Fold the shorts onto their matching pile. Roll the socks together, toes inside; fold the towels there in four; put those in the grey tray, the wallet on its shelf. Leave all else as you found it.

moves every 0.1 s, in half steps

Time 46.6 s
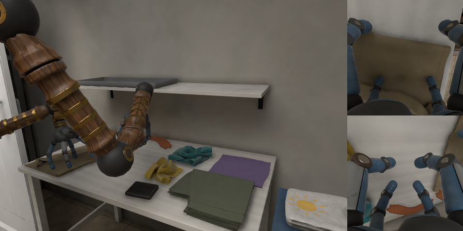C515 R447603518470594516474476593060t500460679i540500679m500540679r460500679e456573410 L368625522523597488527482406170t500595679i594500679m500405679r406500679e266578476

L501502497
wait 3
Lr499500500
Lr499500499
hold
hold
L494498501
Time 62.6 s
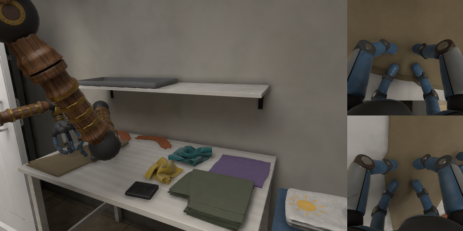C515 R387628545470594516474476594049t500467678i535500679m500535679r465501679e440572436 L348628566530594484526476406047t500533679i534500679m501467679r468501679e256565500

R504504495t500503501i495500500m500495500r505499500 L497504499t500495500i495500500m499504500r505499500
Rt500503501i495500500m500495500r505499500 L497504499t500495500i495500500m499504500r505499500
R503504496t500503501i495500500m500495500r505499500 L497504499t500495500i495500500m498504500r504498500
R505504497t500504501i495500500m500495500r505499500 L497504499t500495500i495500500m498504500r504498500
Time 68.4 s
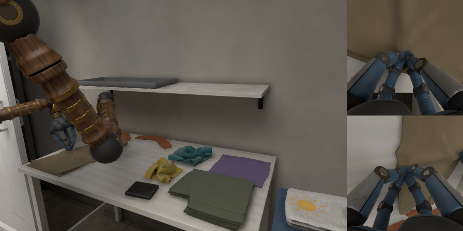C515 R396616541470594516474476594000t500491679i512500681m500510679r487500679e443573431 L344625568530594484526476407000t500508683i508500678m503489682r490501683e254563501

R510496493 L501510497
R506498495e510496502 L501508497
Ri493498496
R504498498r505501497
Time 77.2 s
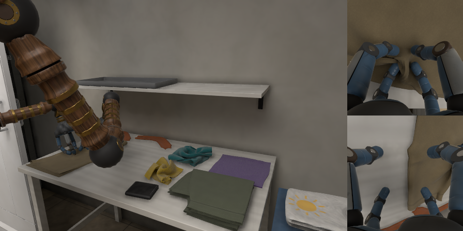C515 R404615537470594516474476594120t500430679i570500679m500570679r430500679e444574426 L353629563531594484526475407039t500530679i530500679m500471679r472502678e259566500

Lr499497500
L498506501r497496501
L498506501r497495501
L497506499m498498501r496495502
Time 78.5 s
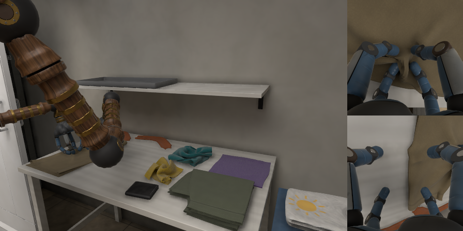C515 R404615537470594516474476594120t500430679i570500679m500570679r430500679e444574426 L352629564531594484526476407037t500530679i530500679m501473678r475502677e258566500

hold
Lr485490505
Lm495492503r484490505
Lr483490506
Lm494492503
Lr483491506
Lm495492503r482491506
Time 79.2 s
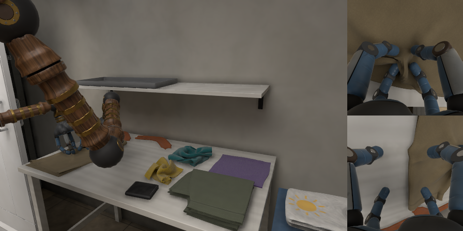C515 R404615537470594516474476594120t500430679i570500679m500570679r430500679e444574427 L352629564531594484526476406039t500530679i530500679m500471678r473500678e258566500

Lm495492504e508506498
Lr481491507e520516487
L497512499e532524479
Le536526474
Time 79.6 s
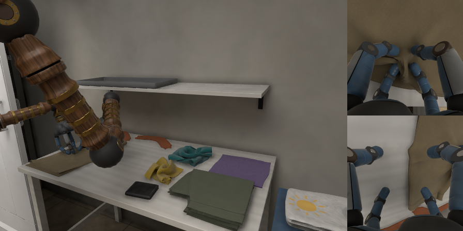C515 R404615537470594516474476594120t500430679i570500679m500570679r430500679e444574427 L352629564531594484526476406040t500530679i530500678m499471679r472500678e261569497

Lm496492503r481491506e537526476
Le537524476
Lm497492503r480492507e538522478
Lt500505500i504500501m497487503r475492506
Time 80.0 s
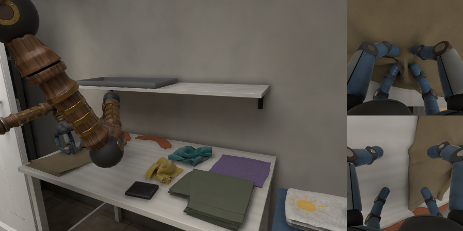C515 R404615537470594516474476594120t500430679i570500679m500570679r430500679e444574427 L352629564531594484526475407040t500530679i530500679m499470679r472499678e269574492

L499512498t500510500i510500501m497480502r468492505
L501512497t500515499i515500500m497472501r459492503
L501512497t500517500i517500500m498466500r452493501e491492509
L501512497t500517500i518500500m499462499r447495499e483488516
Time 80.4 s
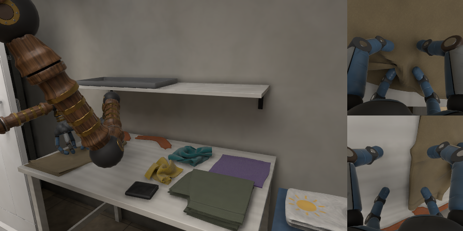C515 R404615537470594516474476594120t500430679i570500679m500570679r430500679e444574427 L353628564530594484526476406075t500548679i546500679m496453677r456496676e268573493

R500500500500498500500 L499512498t500517500i519500500m501458498r443497497e484490513
L498514496t500515500i517500500m502458498r445499497e490496507
L498516496m503463498r451500498
L499516498i505500500m504468499r457501498
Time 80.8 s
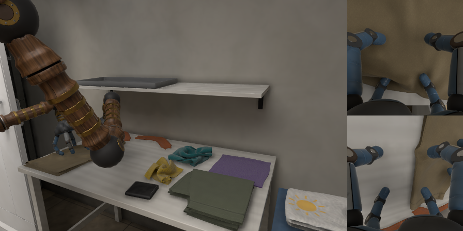C515 R404615537469594516474476593120t500430679i570500679m500570679r430500679e445574427 L353627563528595485527477406117t500565679i565500679m496429675r430496674e266571495

Lm506471500r462502499
L499518498m505479501r467502500
L501518497m506482502r471501501
L503518496m507485503r475501502
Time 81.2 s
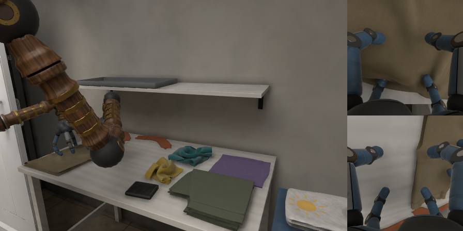C515 R404615537469594516474476593120t500430679i570500679m500570679r430500679e445574427 L353627564527595485527478406125t500566679i565500679m497422676r422498676e266571496

Lm507489503r479502502
L503520494m507491503r481502502
L505520493m507493503r483502502
L507520492m508495502r485502502
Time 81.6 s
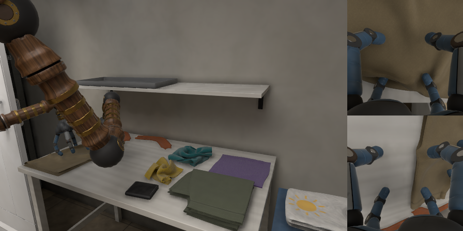C515 R404615537469594516473476593120t500430679i570500679m500570679r430500679e445574427 L353626564526595486528478406122t500566679i565500679m498424680r423498679e266571497

L507520492m508497502r487503502
L509520491m508498501r489503502
L511520490m507499501r491504502e497502490
L510518488m507499500r494504501e494500492
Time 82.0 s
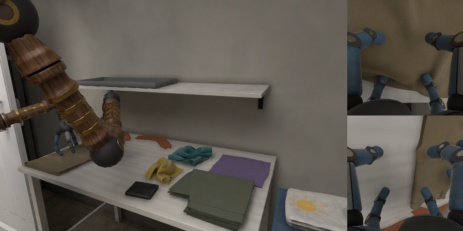C515 R404615537470594516473476593120t500430679i570500679m500570679r430500679e445574427 L354626564525595485527478406118t500566679i565500679m501428681r423498680e265569498

L510518488m506499500r496505501e494504488
L511516487498500488500m505500499r498505501e492504489
R501498497 L512516489m504500499r500505501e489502492
L511514490m503500499r502505501e490502489
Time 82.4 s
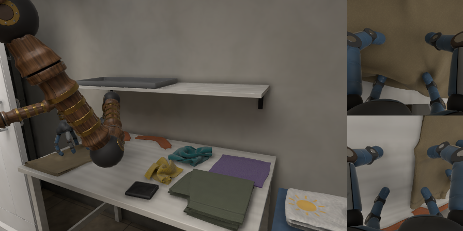C515 R404615537470594516474476593120t500430679i570500679m500570679r430500679e445574427 L355626563525595484526477406116t500566679i565500679m505430680r425501680e263567501

L508514489499498489500m500501499r504503501e495506482
L508512489m499502500r505502501e498510479
L509510491m497502500r505501501e499510480
L511508492502498490500m496503500r505499500e496506484
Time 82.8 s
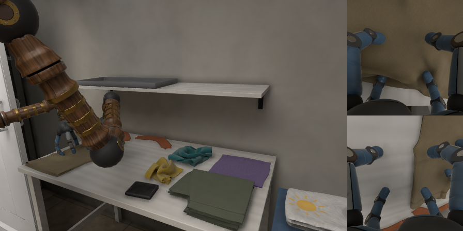C515 R404615537470594516474476593120t500430679i570500679m500570679r430500679e445574427 L355626563527595483526476407115t500566679i565500679m504431679r429504680e262567502

Lr506498500e488498495
L507508492m497503500r506497500e487494500
L505506493r506496501e491498496
Lm497502500r505495500
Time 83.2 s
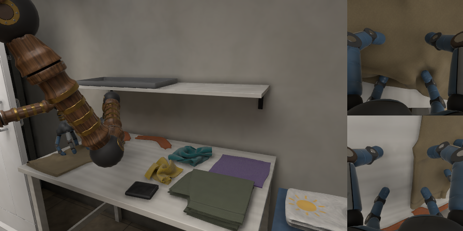C515 R404615537470594516474476593120t500430679i570500679m500570679r430500679e445574427 L356626562528595484526476406113t500566679i565500679m501434679r434503679e260565503

hold
Lr503495500
Lm498502500
hold
Lm498501500r501496501
Lr501495501
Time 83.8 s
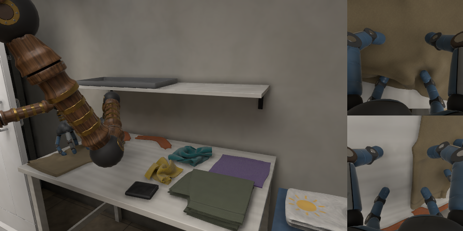C515 R404615537470594516474476593120t500430679i570500679m500570679r430500679e444574427 L356626562529594484526476407111t500566679i565500679m500435679r436501679e260565502

hold
Lr500495501
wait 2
L500500500t500495500i495500500m500505500r505498500
L496494502t500490500i490500500m500510500r505499500
L488492504t500495500i495500500m500505500r505500500
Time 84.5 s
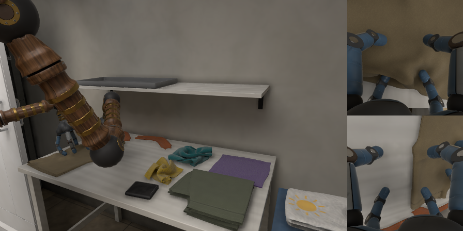C515 R404615537470594515474476593120t500430679i570500679m500570679r430500679e444574427 L356626562529594484526476407103t500561679i561500679m500439679r439500679e259565502

L480490506t500494500i494500500m500505500r505500500
L474490507m500504500r505500500
L472492508t500496499i494500499m500505499r504500499
L474492507t500488497i483500496m500516496r516500496
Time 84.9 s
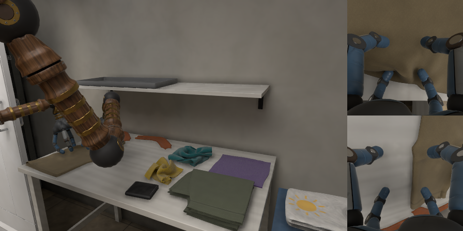C515 R404615537470594516474476593120t500430679i570500679m500570679r430500679e444574427 L350624564530594484526476407089t500554679i554500679m500446678r445500678e256564501

L476488506t500499500i499500500m500501500r501500500
L481480503i504500501r498500501
L487474500t500506501
L490472498
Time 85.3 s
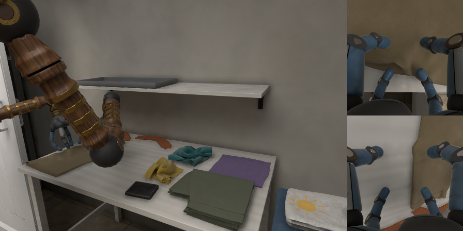C515 R404615537470594516474476593120t500430679i570500679m500570679r430500679e444574427 L346620566530594484526476407088t500554679i553500679m500447678r446500679e253563501

L490472498t500501500
L490470498
L490470498500502500500
L491478500503508501500
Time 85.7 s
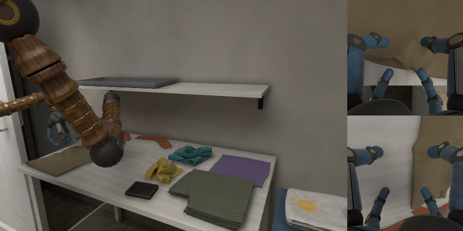C515 R404615537470594516474476593120t500430679i570500679m500570679r430500679e444574427 L344614566530594484525476406089t500555679i554500679m500446678r446500679e251561502

L493486499508514503500
L496492497511520503500
L497496499513526504500
L497498499513528504500
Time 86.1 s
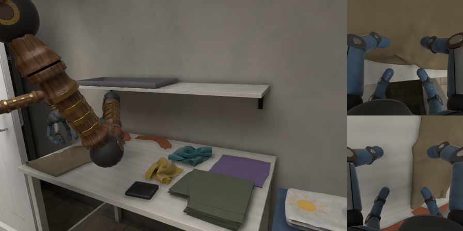C515 R404615537470594516474476593120t500430679i570500679m500570679r430500679e444574427 L342613566526596487512484402089t500555679i554500679m500446678r446500679e249558504

L497498499513528504500
L497498499513528504500
L499498498513528504500
L499498498515528503500
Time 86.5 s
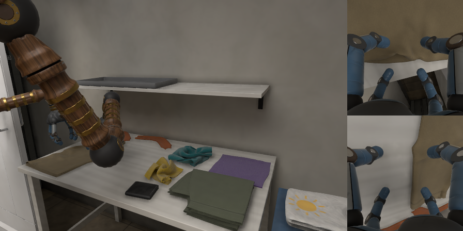C515 R404615537470594516474476593120t500430679i570500679m500570679r430500679e444574427 L342613567520598493488496401089t500555679i554500679m500446678r446500679e246555507

L499498498515528503500
L497498499513528504500
L497498499513528504500
L499498498513528504500
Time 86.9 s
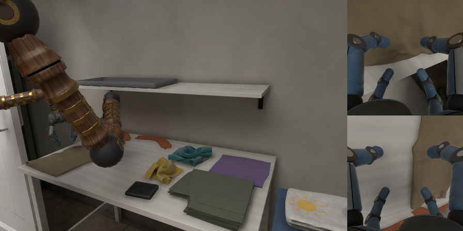C515 R404615537470594516474476593120t500430679i570500679m500570679r430500679e444574427 L341613567516599500466506406089t500555679i554500679m500446678r446500679e243551509

L499498498515528503500
L499498498515528503500
L499498498513526504500e498498501
L500498500513526504500e506512490
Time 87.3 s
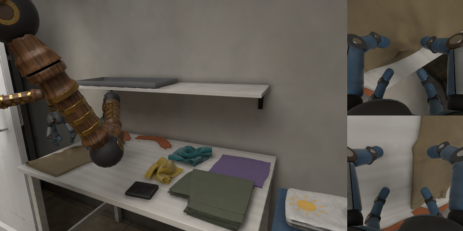C515 R404615537470594516474476593120t500430679i570500679m500570679r430500679e444574427 L341613568514599508447514417089t500555679i554500679m500446678r446500679e241549510

L502498499515528503500e503508492
L500498500516528505500e500508491
L498498501514528506500e502514486
L502498499513528504500
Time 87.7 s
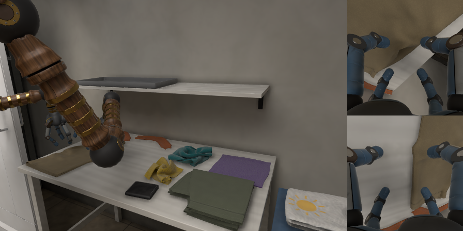C515 R404615537470594516474476593120t500430679i570500679m500570679r430500679e444574427 L340613569513598515431520430089t500555679i554500679m500446678r446500679e240551507

L502500499513528504500e498506488
L500500500515526503500e501514479
L502498499515526503500
L503498501513528504500e489492501
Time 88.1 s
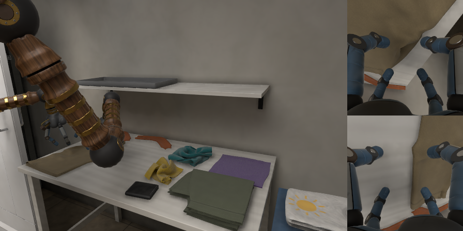C515 R404615537470594516474476593120t500430679i570500679m500570679r430500679e444574427 L341613570515596524416525452089t500555679i554500679m500446678r446500679e239552504

L501498502513528504500e494502492
L503500501513524504500e499512480
L503498501513520502500
L502498499508516503500
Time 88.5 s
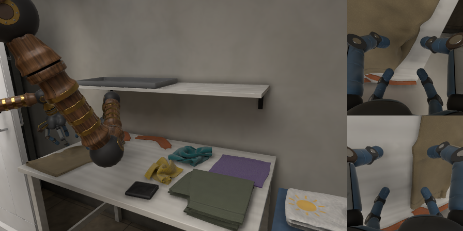C515 R404615537470594516474476593120t500430679i570500679m500570679r430500679e444574427 L341613571517594529408526470089t500555679i554500679m500446678r446500679e237552502

L499498498505512502500
L502498499
hold
hold
hold
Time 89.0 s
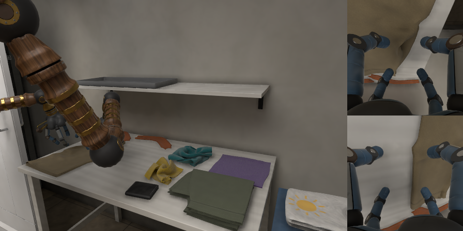C515 R404615537470594515474476593120t500430679i570500679m500570679r430500679e444574427 L341613571518594530407526474089t500555679i554500679m500446678r446500679e236551502

R498498501503502496500t500506500i494500500m500494500r506500500 L500498500
R495498507503502494500t500511500i489500500m500489500r511500500 L502498504
R490498512503502489500t500512500i488500500m500488500r512500500 L501500506501500502500
R489500517504502487500t500502500i499500500m500499500r501500500 L503500510
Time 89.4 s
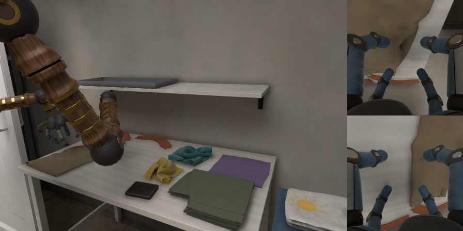C515 R402615540476595518473476593099t500441679i560500679m500560679r440500679e444573428 L341613572517594530407525474089t500555679i554500679m500446678r446500679e236551503

R487500518505502484500t500509498i487500497m500487497r513500497 L503500510
R489498517507502483500t500502500i498500500m500497500r503500500 L503500510
R489496517507502483500t500504500i496500500m500496500r504500500 L503502510
R488498515507502483500t500508499i489500498m500488498r512500498 L502504508
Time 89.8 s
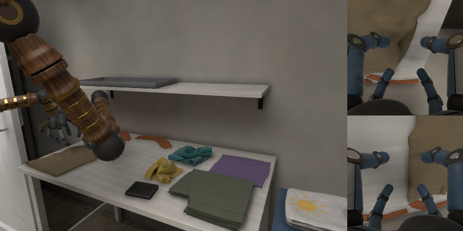C515 R400615545488597522471476593091t500445678i555500678m500555679r445500679e444572433 L342614575517594530407525474089t500555679i554500679m500446678r446500679e238551505

R487500514507502483500t500520495i471500492m500471491r529500491 L502504508
R489498513507504483500t500502500i497500500m500496500r504500500 L501504506501500502500
R490498512507504483500t500492502i511500503m500512503r488500503 L501506506
R489500510506502481500e500490527 L503506505
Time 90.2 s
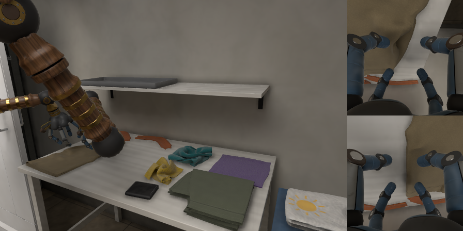C515 R398616548502596526470475592080t500448678i549500678m500549678r451500678e443570438 L342616577516594530407524474089t500555679i554500679m500446678r446500679e239551506

R489500508506502481500e500490527 L501506502
R489500506507502483500 L501508502
R488502504506502486500 L500510500e511514492
R490504503503502489500 L501512497e516522483
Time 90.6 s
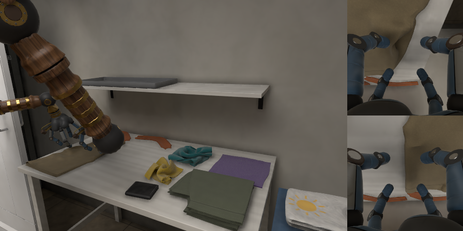C515 R396616550514594530469475592089t500446678i554500678m500554679r446500679e442569442 L342618578516594530407524474089t500555679i554500679m500446678r446500679e240552505

R490512503 L501514497e518524482
R494518501501500497500 L501516497e518522482
R494522501502500499500 L501518497e514516488
R496522500 L501516497
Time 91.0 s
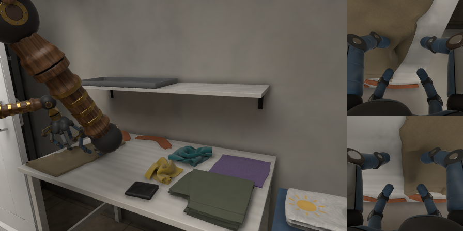C515 R394621551516594530469476592089t500446678i554500678m500554679r445500679e440568443 L342622578516594530407524474089t500555679i554500679m500446678r446500679e243557501

R497520499 L501514497
R499516498 L501512497
R499512498 L501508497
R499506498 L501504497
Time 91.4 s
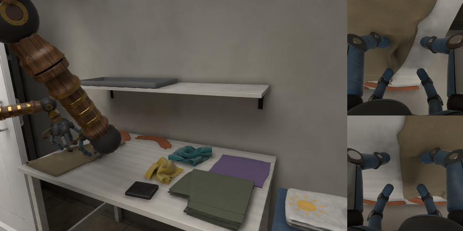C515 R394624551516594531469475592089t500446678i554500678m500554679r445500679e439569443 L342625578516594530407524474089t500555679i554500679m500446678r446500679e243558500

R501502497
hold
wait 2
L499500498
R502500499 L500502500
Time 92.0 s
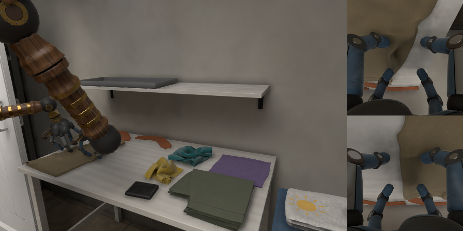C515 R394625551516594531469475592089t500446678i554500678m500554679r445500679e439569442 L342625578516594530407525474089t500555679i554500679m500446678r446500679e243558500

L502502499
L502502499
R501500497 L502502499
L501502497
